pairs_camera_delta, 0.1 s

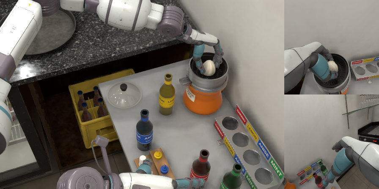R 75 199 928, 45 -5 89, 86 30 -42, 119, tips 21 -14 152, 30 130 154, 6 130 155. L 257 -111 1438, 21 83 52, -87 40 -28, 42, tips 25 -26 153, 30 -87 154, 5 -89 154. Camera 1264, 0 -63 -78

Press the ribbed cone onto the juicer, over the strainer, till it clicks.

R: position x=+4 y=-1 z=+3 rotation rx=-0.1 ry=-0.1 rz=+0.1 thumb thumb_x=+0 thumb_y=+0 thumb_z=+0 | L: position x=+1 y=+11 z=+13 rotation rx=+0.0 ry=-0.8 rz=+0.5 grip=-15 thumb thumb_x=+2 thumb_y=-45 thumb_z=-15 index index_x=-1 index_y=+29 index_z=-9 middle middle_x=+1 middle_y=+16 middle_z=-5
